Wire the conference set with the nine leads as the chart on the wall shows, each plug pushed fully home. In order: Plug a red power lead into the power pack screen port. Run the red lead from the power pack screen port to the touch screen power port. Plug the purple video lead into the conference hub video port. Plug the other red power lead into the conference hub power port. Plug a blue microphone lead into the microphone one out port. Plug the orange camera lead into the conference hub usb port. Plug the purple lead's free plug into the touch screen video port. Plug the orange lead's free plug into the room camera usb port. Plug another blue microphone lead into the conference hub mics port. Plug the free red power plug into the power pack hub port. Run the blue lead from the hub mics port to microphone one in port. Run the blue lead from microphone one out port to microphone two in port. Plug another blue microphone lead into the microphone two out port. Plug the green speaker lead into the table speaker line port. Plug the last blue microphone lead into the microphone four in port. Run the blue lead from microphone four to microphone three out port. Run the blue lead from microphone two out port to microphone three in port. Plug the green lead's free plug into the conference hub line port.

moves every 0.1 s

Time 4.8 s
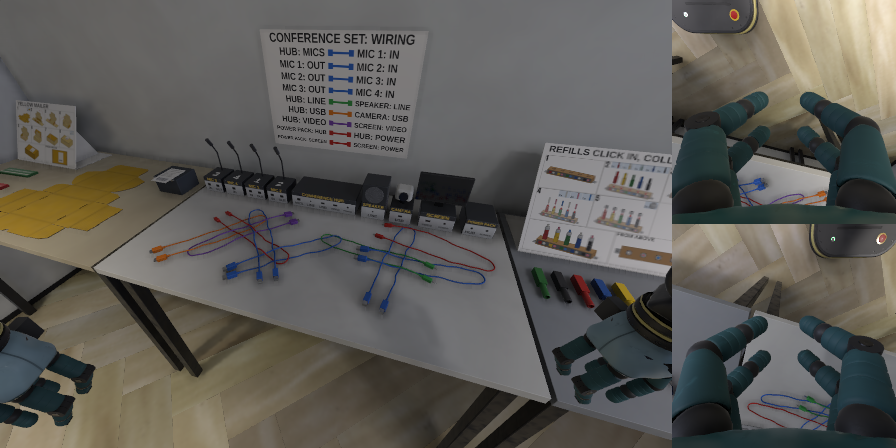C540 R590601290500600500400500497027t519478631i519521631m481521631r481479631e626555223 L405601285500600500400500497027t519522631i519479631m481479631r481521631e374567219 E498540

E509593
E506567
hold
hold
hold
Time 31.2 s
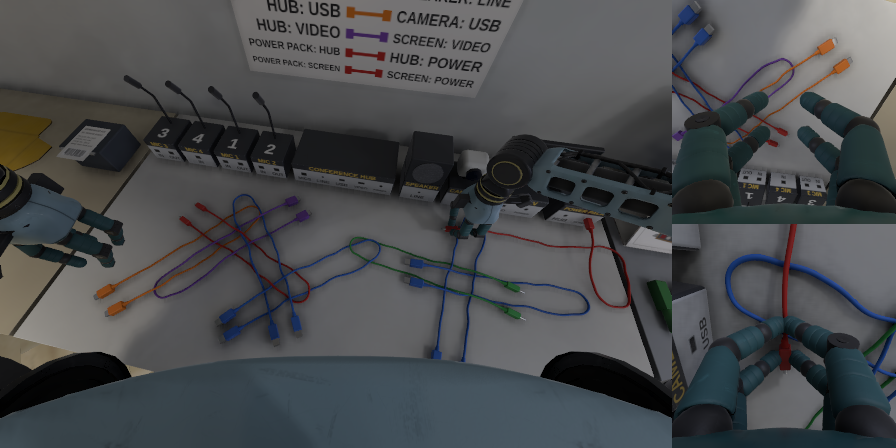C560 R573636325500600501497501400000t518495630i519505631m481511631r481490630e619556269 L407594292500600500400500500027t519522631i519479631m481479631r481521631e373560227 E500560

R500477499
R501479499
R500483499
hold
hold
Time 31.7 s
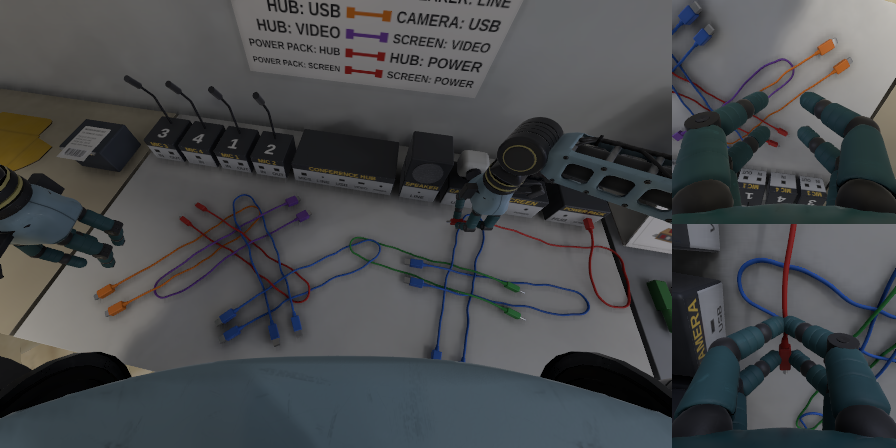C560 R573628325500600501497501400000t518495630i519505631m481511631r481490630e620554267 L407594292500600500400500500027t519522631i519479631m481479631r481521631e374560227 E500560

hold
hold
R501493499499507500500
R502486499499514500500
R507477499499525500500
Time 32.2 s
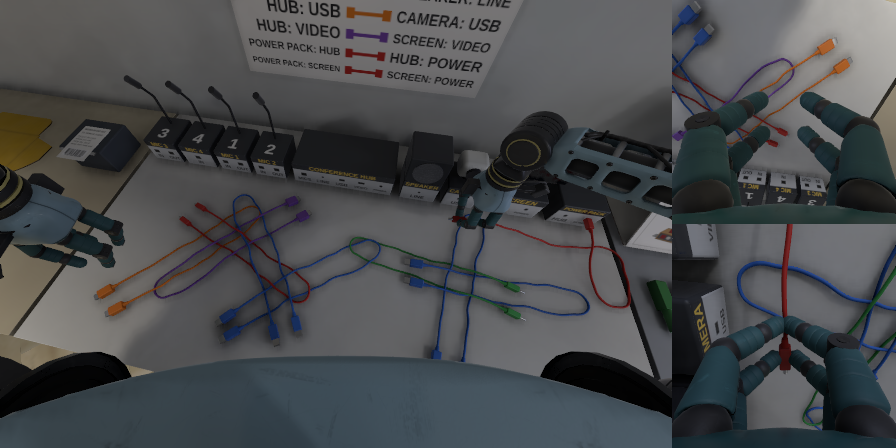C560 R573625325500600500487500401000t518495630i519505631m481511631r481490630e620554267 L407594292500600500400500500027t519522631i519479631m481479631r481521631e374560227 E500560

R514473499499533500500
R526476498500541500500
R536483496500546500500
R543490494500549500500
R545494491499550500500
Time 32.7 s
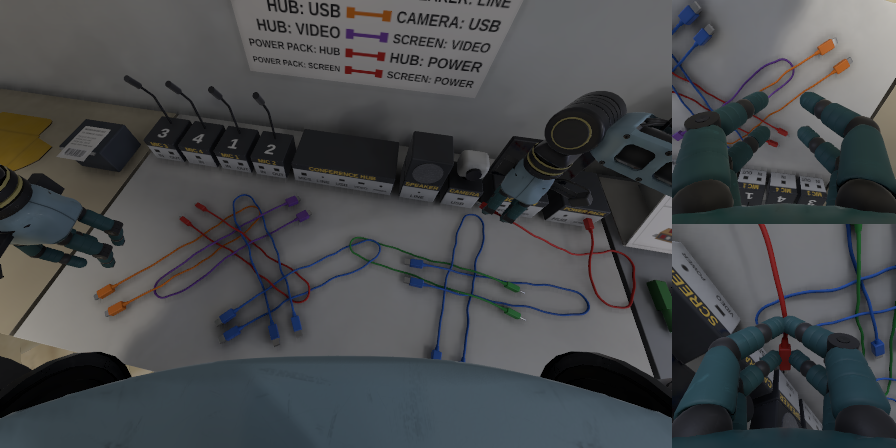C560 R586617324499600500430500428000t518495630i519505631m481511631r481490630e623552259 L407594292500600500400500500027t519522631i519479631m481479631r481521631e373560227 E500560

R546497489499551500500
R546499488500551499500
R546501490500550499500
R544504493500549499500
R536513501500543500500
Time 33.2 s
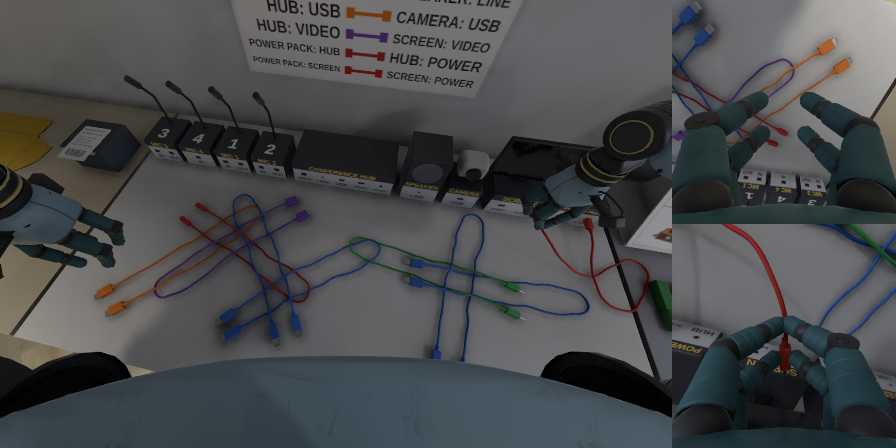C560 R606618321499600500400499495000t518495630i519505631m481511631r481490630e626551248 L407594292500600500400500500027t519522631i519479631m481479631r481521631e373560227 E500560

R525523509500534500500
R514530512500521500500
R506532509
R502527504
R500521501
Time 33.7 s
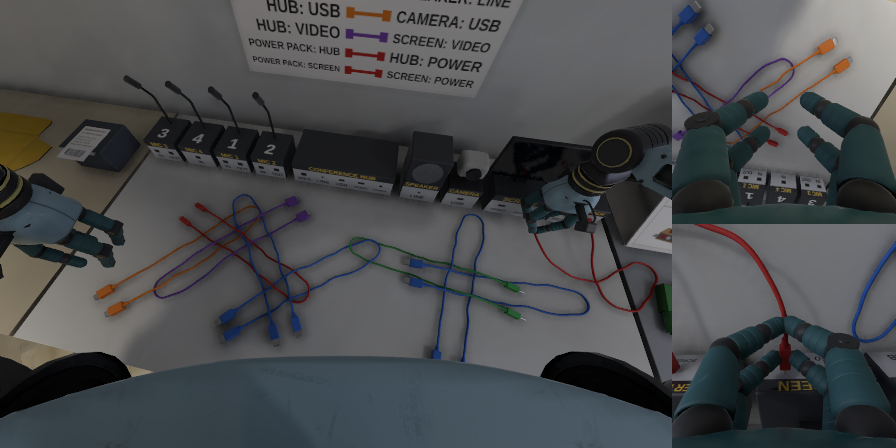C560 R611630324499600499402499520000t518495630i519505631m481511631r481491630e625553252 L407594292500600500400500500027t519522631i519479631m481479631r481521631e373560227 E500560

R499512499
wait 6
R499499499
hold
hold
hold
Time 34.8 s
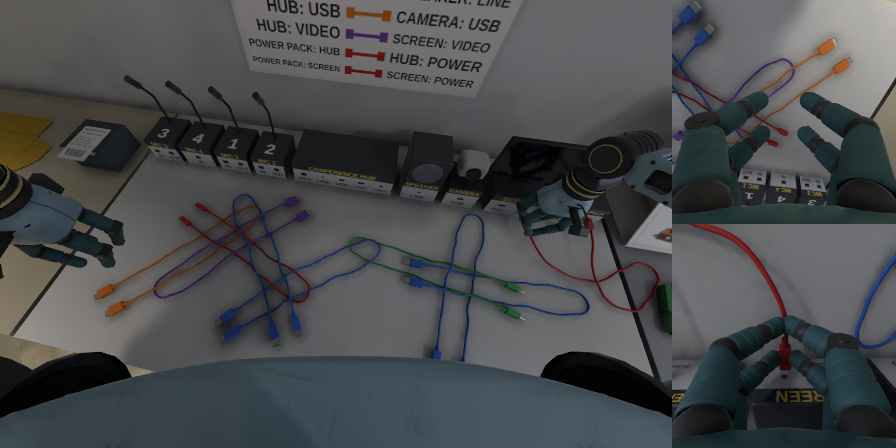C560 R611632324499600500402499520000t518496629i519505631m481511631r481491630e625553253 L407594292500600500400500500027t519522631i519479631m481479631r481521631e373560227 E500560

hold
R500500500502500499500
R500501500503500499500
R500501499504500499500
R500500499
R500500501502500500500
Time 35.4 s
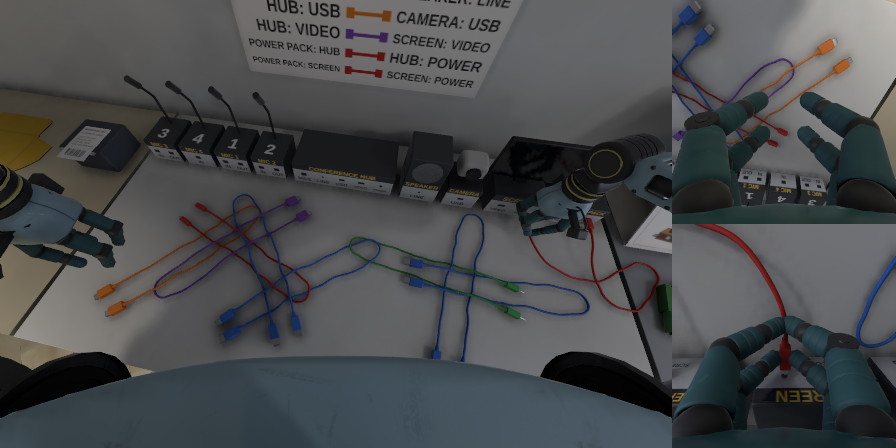C560 R611632324500600504402500520000t518496629i519505631m481511631r481491630e626553251 L407594292500600500400500500027t519522631i519479631m481479631r481521631e373560227 E500560

R501500504
R501500506
R501499506
R501499507e499498508
R501499508
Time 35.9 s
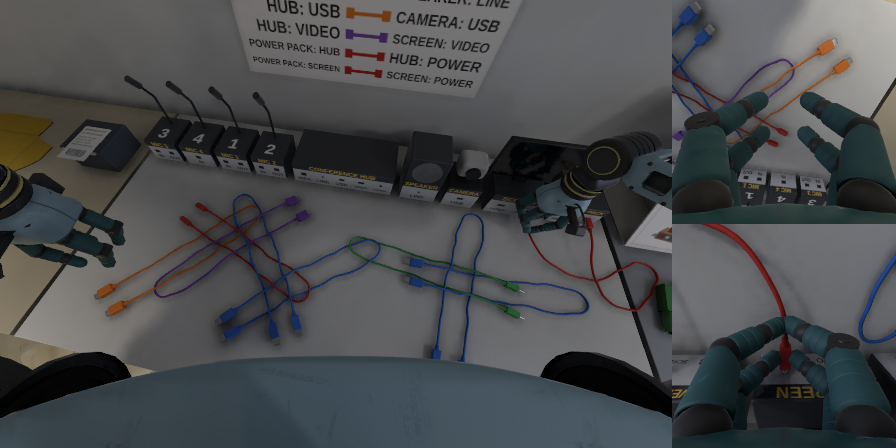C560 R611633327500600504402499520000t518496629i519505631m481511631r481491630e625554254 L407594292500600500400500500027t519522631i519479631m481479631r481521631e373560228 E500560

R502499510
R502499510
hold
hold
R501500506
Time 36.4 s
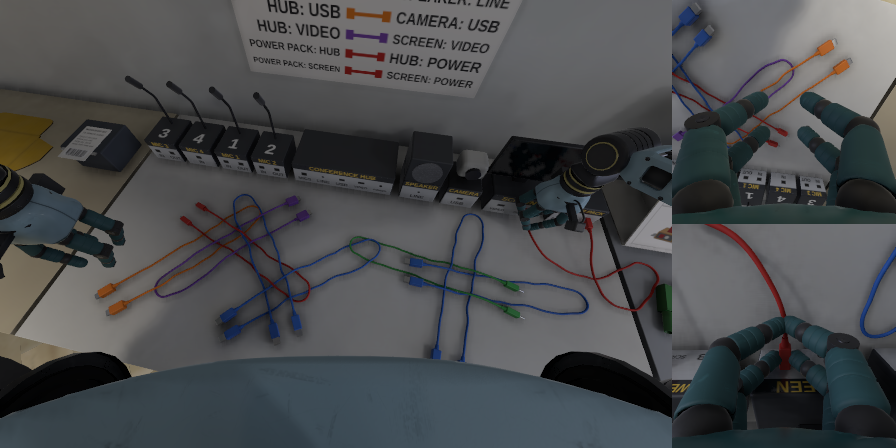C560 R612632328500600503402499520000t518496629i519505631m481511631r481491630e625553256 L407595292500600500400500500027t519522631i519479631m481479631r481521631e374560228 E500560

hold
hold
Rt500526482i500460464m500460468r500540468 L508503506500503500500t500503500i500497500m500497500r500503500
R500500504t500511492i500478483m500475485r500524485 L517506511500506500500
Rt500492500i500504497m500499498r500500498 L529510519500511500500t500502500i500498500m500498500r500502500
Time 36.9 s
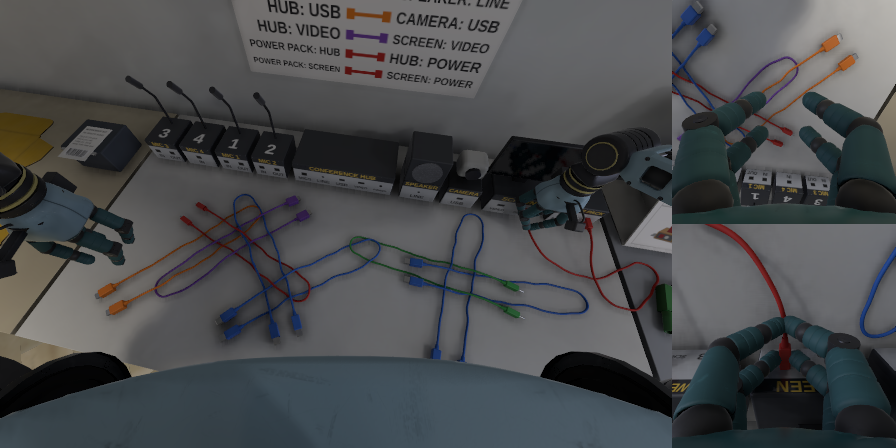C560 R612632329500600504402499520000t518495629i519506630m481512631r481490630e625553256 L410596295499600500400499505032t519524631i519476631m481476631r481524631e373558230 E500560

Rt500485502i500514500m500508500r500490501 L538513524500515500500
Rt500484503i500516502m500509501r500490501 L547516529500518499500
R500499501i500514502m500508501r500491501 L553518531500521499500
R500489497498500500500t500497501i500505501m500503501r500496501 L556518531500522499500
R499477493497500500500t500499500i500503500m500503500r500497500 L557518531501522499500e523465572
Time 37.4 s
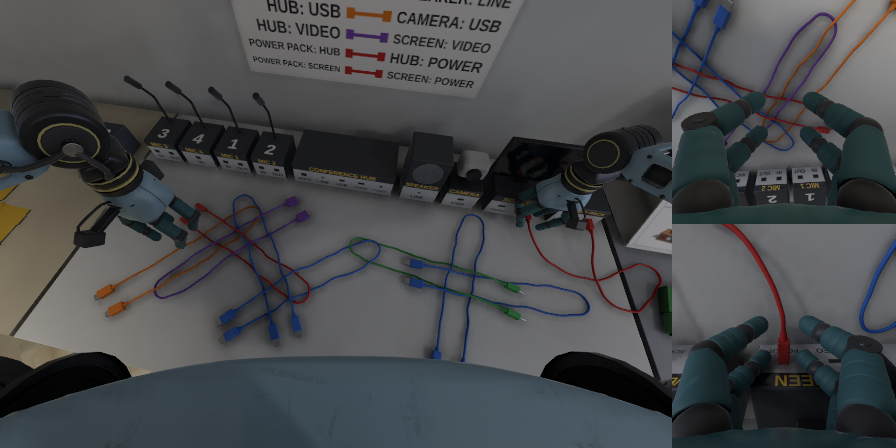C560 R612632329500600504402500520026t518479631i519521631m481520631r481480631e625553255 L429602305499600499404499529032t519524631i519476631m481476631r481524631e374544253 E500560

R497463485497500500500i500501500 L557518532501522498500e532470570
R494453476m500501500 L557519533501522498500
R488448463499497500500 L556520533501523498500
R481447453499493500500 L556521532502523498500
R473451446499489500500 L555525531502523498500
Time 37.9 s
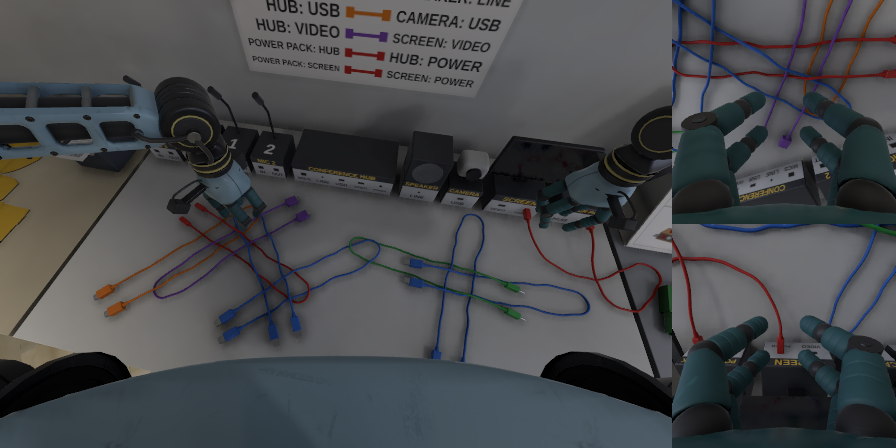C560 R607610315501600502401500515027t518478631i519522631m481522631r481478631e627549243 L455612321499600499421500562032t519524631i519476631m481476631r481524631e390534282 E500560

R467456443499488500500 L553528530502522499500
R465462446499489500500 L547530528501520499500
R467469451498490501500 L540530524501517499500
R473476461498493501500 L530526518501511498500
R480483471e498504485 L521520512e523509513
